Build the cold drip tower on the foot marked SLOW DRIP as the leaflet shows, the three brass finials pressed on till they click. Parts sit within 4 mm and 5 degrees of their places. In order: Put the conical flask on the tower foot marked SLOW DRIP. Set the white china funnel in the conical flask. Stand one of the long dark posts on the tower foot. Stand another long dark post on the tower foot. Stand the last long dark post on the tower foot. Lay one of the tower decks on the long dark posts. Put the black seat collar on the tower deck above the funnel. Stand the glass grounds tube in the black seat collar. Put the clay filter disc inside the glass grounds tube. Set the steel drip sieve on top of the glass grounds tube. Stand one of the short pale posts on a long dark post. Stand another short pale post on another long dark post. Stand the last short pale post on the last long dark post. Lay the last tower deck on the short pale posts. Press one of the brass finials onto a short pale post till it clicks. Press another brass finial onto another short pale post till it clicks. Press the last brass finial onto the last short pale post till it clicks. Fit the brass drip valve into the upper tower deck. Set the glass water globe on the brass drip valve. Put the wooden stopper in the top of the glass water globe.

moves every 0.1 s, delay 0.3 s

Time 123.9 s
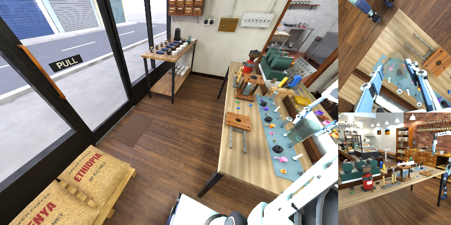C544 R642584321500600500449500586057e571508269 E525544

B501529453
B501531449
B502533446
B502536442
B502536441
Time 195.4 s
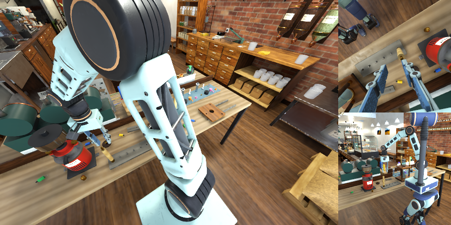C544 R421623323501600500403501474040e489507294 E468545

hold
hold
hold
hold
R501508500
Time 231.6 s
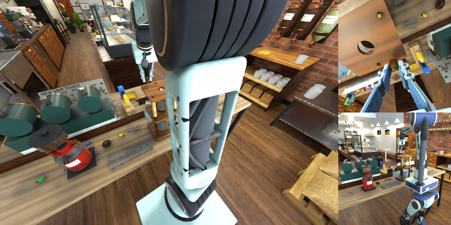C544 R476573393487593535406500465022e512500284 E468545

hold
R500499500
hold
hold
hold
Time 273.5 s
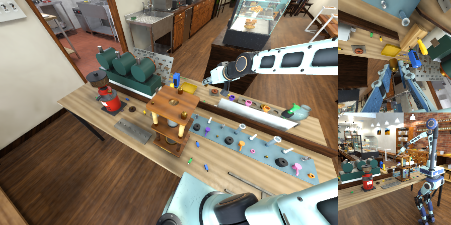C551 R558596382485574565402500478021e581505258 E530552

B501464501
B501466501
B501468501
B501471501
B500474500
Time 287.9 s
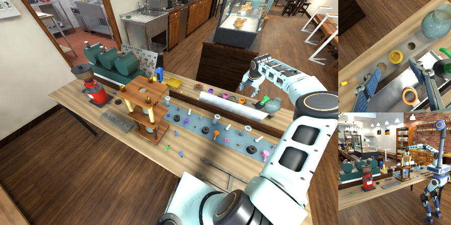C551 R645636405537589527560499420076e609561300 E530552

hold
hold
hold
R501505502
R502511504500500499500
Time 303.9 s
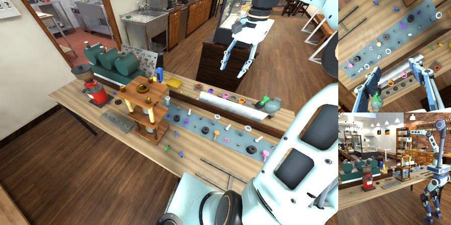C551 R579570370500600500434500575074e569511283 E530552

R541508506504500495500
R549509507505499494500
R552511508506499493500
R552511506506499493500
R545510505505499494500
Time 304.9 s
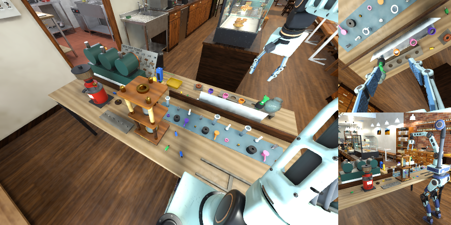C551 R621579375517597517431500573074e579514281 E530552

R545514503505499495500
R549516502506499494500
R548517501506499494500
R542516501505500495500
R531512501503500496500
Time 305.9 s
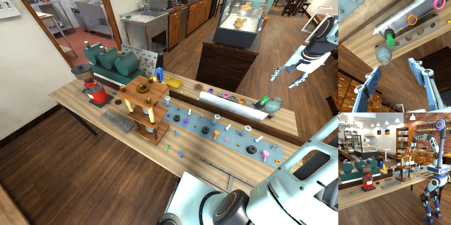C551 R658591377531590530430500571074e592520280 E530552

R537539505504500496500
R535541506504500497500
R531541506503500497500
R527538506502500497500
R519529506502499498500
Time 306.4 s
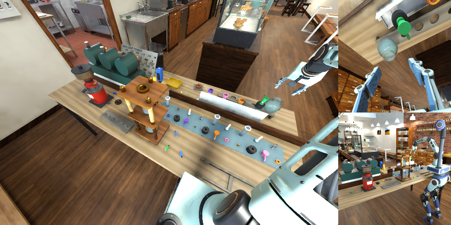C551 R677608379536586536429500570074e601529282 E530552

R512519504
R505508501501500499500
hold
R499500500
hold
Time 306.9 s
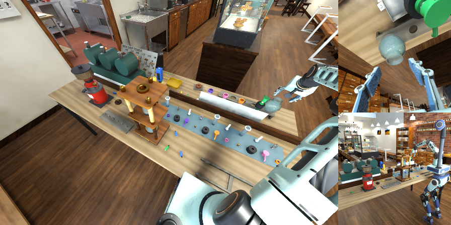C551 R688624381538584539428500570074e609542286 E530552

R501502501
R504508504
R507515508
R510522511
R511524512500501500500
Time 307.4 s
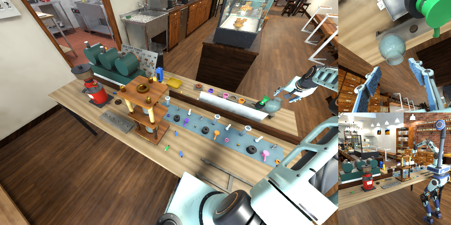C551 R688625382538584540428500570074e609542287 E530552

R509520510
R506514507
R504506503
hold
hold
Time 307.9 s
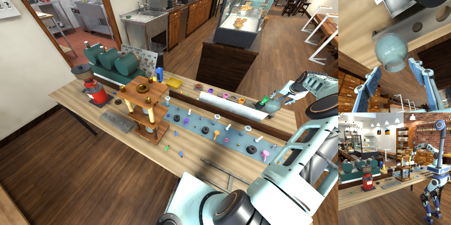C551 R693636387538584539429500570074e612555293 E530552

R500500500500500500470
hold
hold
hold
hold
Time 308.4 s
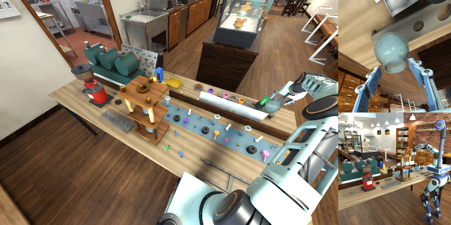C551 R694637387538584539429500570068e613557294 E530552

hold
R500499500
R500492500
R500485500
R500479500
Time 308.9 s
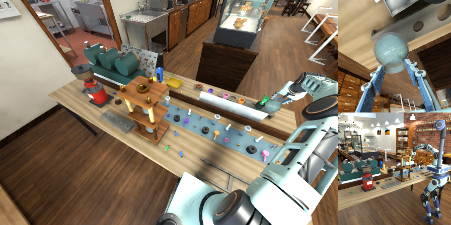C551 R693637387538584539429500570054e613558294 E530552

R499481500
R500487500
hold
hold
hold
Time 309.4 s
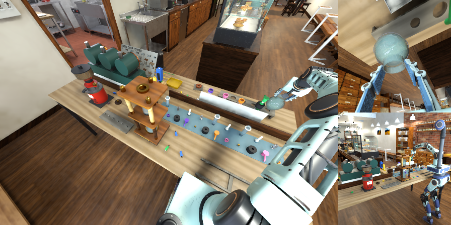C551 R693629387538584539429500570054e612555293 E530552

R494496505500499499500e500498499
R487493512501498499500
R477488521502497499500
R468484527502495498500
R462480529502493497500
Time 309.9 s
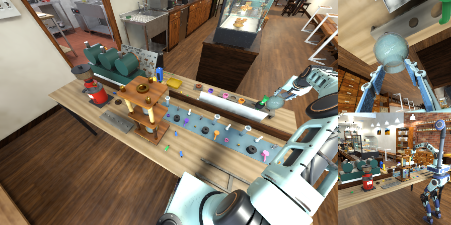C551 R691628389538583539428500570054e611554293 E530552

R462478527503491498500
R467480521503490499500
R473484515502491499500
R478488510501492499500
R480489506501492499500
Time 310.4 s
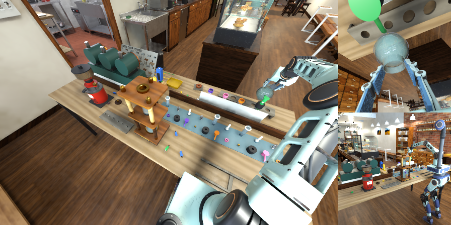C551 R674619403536580548420500560054e605547296 E530552

R473485503501490500500
R463480501501486500500
R455477498501484500500
R451477495500483500500
R450477493500482500500
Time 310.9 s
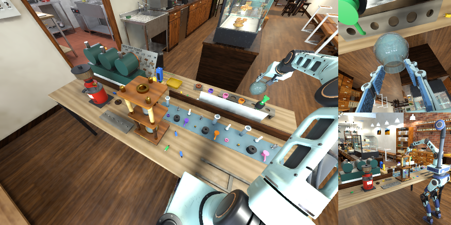C551 R660612407528579555411500545054e602540292 E530552

R450478491499482500500
R451479490499482501500e502487479
R450479490499482501500e502489480
R451479488499483501500e500490482
R450479488499483500500e498490484
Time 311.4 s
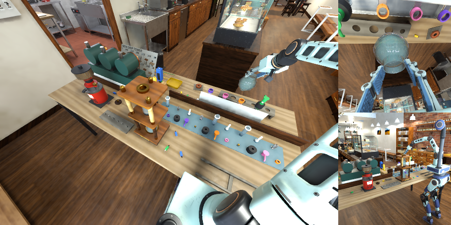C551 R633599404509578561401501514054e600527280 E530552

R450479488499483500500
R450479488499482501500
R451480487499483501500
R450479487499483500500
R450479487499483500500
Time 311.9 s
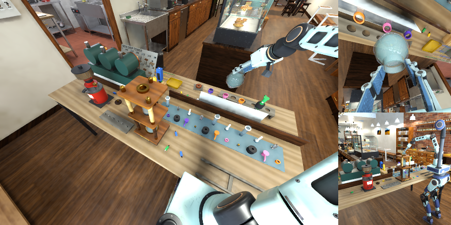C551 R606588398489579560402501482054e600521271 E530552

R450479487499482500500
R452479487499483500500
R452479487499483500500
R450479486499482500500
R451479485499483500500e497500505
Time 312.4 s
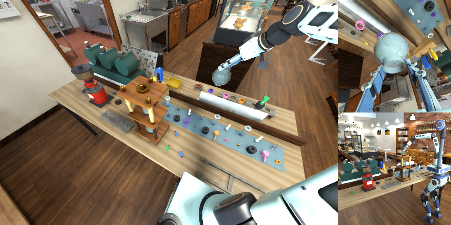C551 R578577391471581552413501451054e597517267 E530552

R453479484499483500500
R453478484499483500500
R452478484500483500500
R452479482500483500500
R454479481500483500500
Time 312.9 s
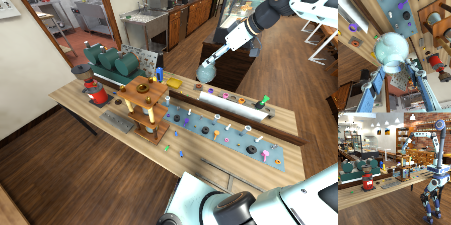C551 R552565383457582538433500425054e594516269 E530552

R455478481500483499500
R458480481500484499500
R461482482499485500500
R471486486500489500500
R480490490500493500500
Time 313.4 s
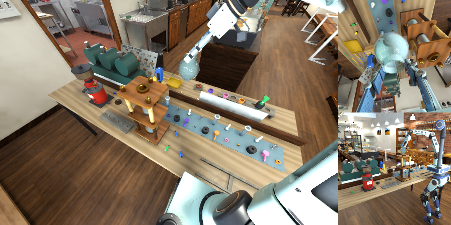C551 R526554373449583523461501408054e588515274 E530552

R481489489500492501500
R475488487500490501500
R465487483500487500500
R457485479500484499500
R453487478500482499500e477505523
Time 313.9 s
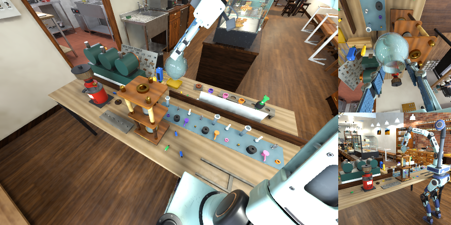C551 R511547366445583512480500402054e582514279 E530552

R452492479500482500500e476508525
R454500483500482500500
R458506486500484500500
R468510491500488501500
R481509495500493501500
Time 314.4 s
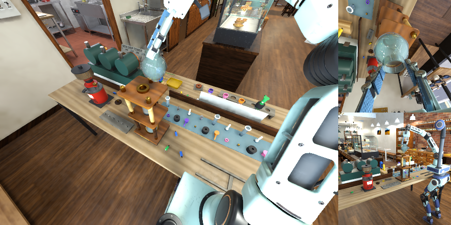C551 R487541355446584494511500401054e571516290 E530552

R492505498500497501500
hold
hold
R501499499
hold
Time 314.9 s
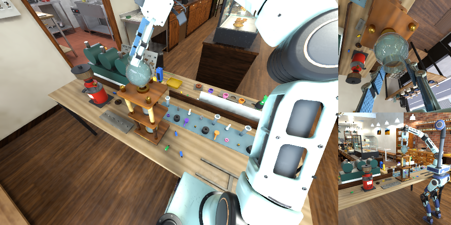C551 R475545351447584485527500404054e562520298 E530552

R501500500
R501501501
R501503501
R500504501
R500504501
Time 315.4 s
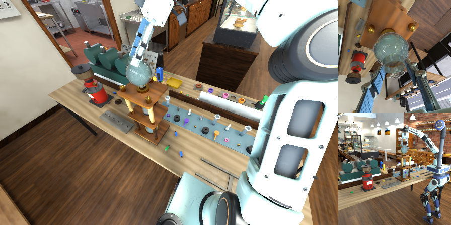C551 R475546351447584485527500404054e563520297 E530552

R501504501
R501504500
R500504500
R500504500
R500505500
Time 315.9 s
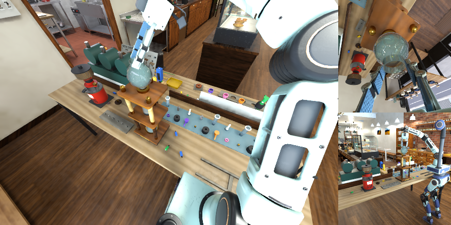C551 R475548352447584485527500404054e563520298 E530552

R500504500
R500504500
R501504499
hold
hold
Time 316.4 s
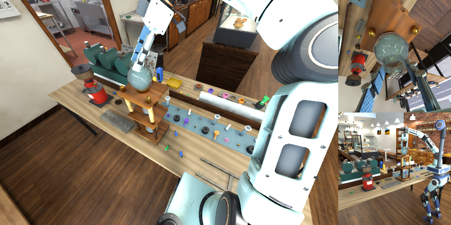C551 R475551352447584485527500404054e565521298 E530552

hold
R499501500500500499512
hold
hold
hold
R501499501
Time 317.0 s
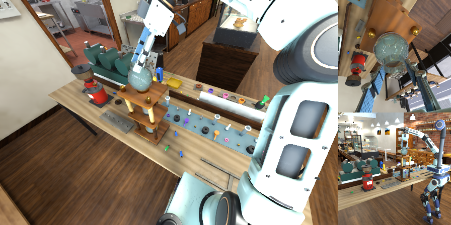C551 R475551351447584485527500404055e565521297 E530552

R504494501
R508487503500500500467
R512476508500502500500
R514469513500504500500
R510472519500508499500
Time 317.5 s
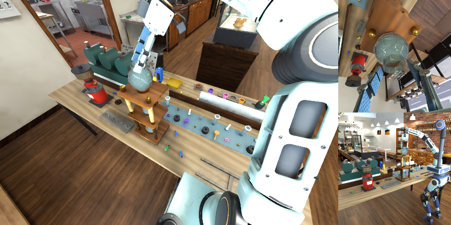C551 R476551352448584485527500404067e565520297 E530552

R505482526500512498500
R502502533501515498500
R503520538501517498500
R504531539500518498500
R503537539500517498500e507508508
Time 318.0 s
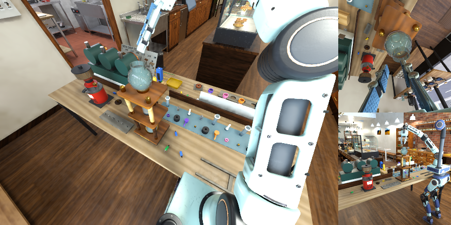C551 R481538360447585492515500401034e556521300 E530552

R503540538500517498500e507509508
R504541537500517498500e505509507
R504542536500517498500
R503541535500516498500
R503539533500515498500
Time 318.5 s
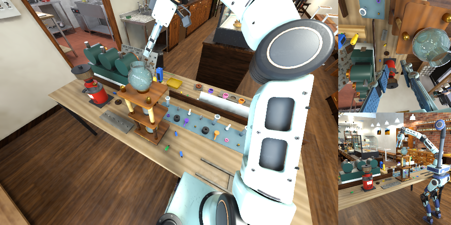C551 R483554381451587508483499401034e557525304 E530552

R503537530500514499500
R502528522501511499500
R502519515501508499500
R501508507
hold
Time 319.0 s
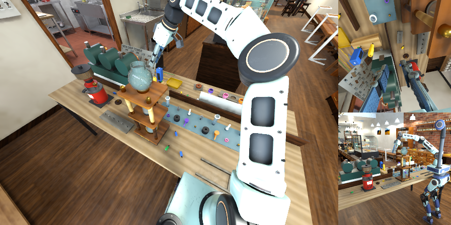C551 R485576399458589520456499410034e555531310 E530552

hold
hold
hold
hold
B499501500
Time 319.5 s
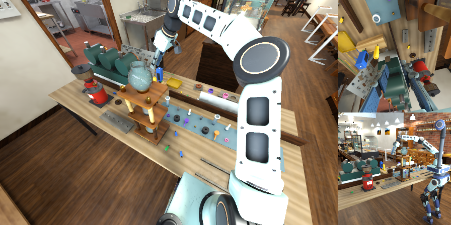C551 R485581403460589523450500414034e554533311 E530552

B497504500
B494509500
B490514500
B487518500
B484521500
B481525499
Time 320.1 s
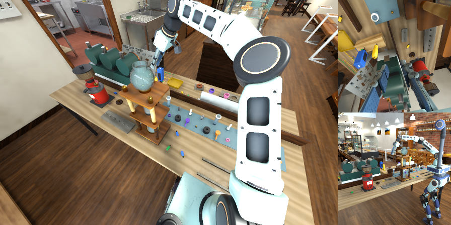C551 R485581403460589523450500414034e555533311 E530552

B479529499
B477531500
B475533500
B474535499
B473537499
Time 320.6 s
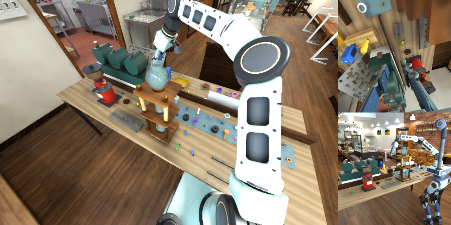C551 R485581403460589523450500414034e557533311 E530552

B473538500
B473537500
B473537500
B474535499
B475534499
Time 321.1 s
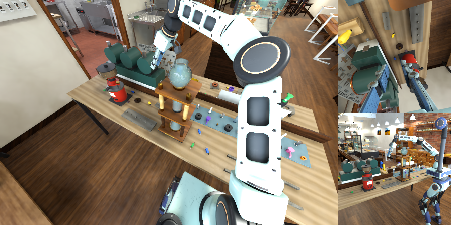C551 R485581403460589523450500414034e557533311 E530552

B477532500
B479529500
B481525500
B484522499
B486519500
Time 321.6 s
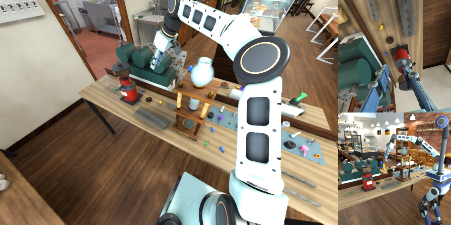C551 R486581403460589523450500414034e557533311 E530552

B489514500
B493510500
B496505500
hold
hold
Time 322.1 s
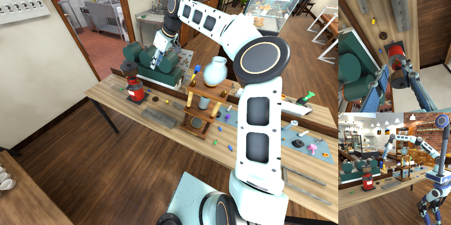C551 R486581403461589523450500414034e555533311 E530552

hold
hold
hold
hold
R499508502500503500500
R498517504500506500500
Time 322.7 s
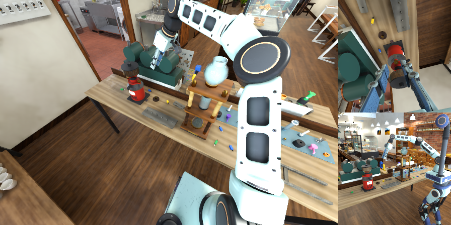C551 R485581403460589523450500414034e555533311 E530552

R497530507500510500500
R495540509500514500500
R494547510500517500500
R494549511500518500500
R495549512500518500500
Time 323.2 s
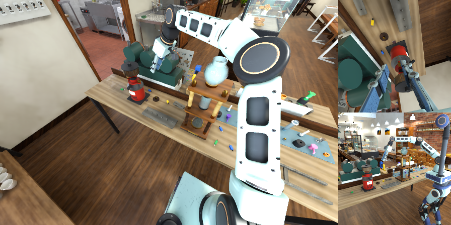C551 R484591406464589528440500420034e555533311 E530552

R495550512500518500500
R494550511500518500500e480513509
R494550511500518500500e477517510
R494550511500519500500
R494550511500518500500
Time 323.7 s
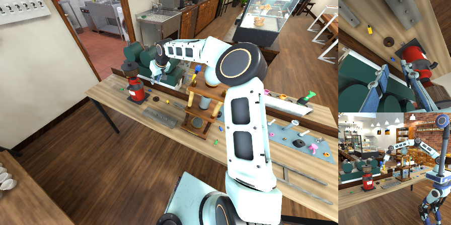C551 R481618412475589538417500445034e548536313 E530552

R494547510501517500500
R495544510501516500500
R496533508501512500500
R498521505500508500500
R499509502
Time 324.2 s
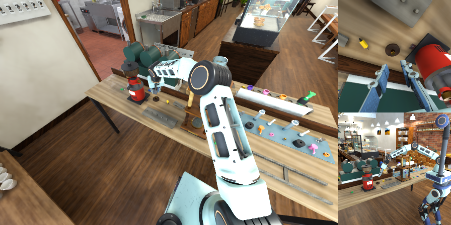C551 R478645418489589544403500475034e533548319 E530552

R499503500500501500500
hold
hold
hold
hold
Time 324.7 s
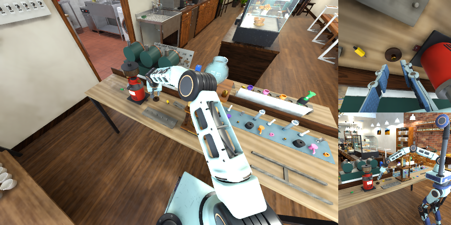C551 R477653419493589545401500486034e525555321 E530552

hold
R501499500
hold
R500500500
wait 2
R500505502
R499511505
